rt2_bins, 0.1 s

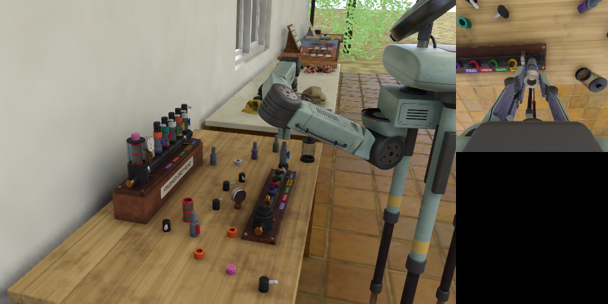R 503 -243 984, 0 0 -100, -21 -98 0, 26. Base. Camera 559 1189 1459, 10 -93 -36, -99 -12 2

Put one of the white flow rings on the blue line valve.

0 129 128 125 128 128 128 216 128 128 128
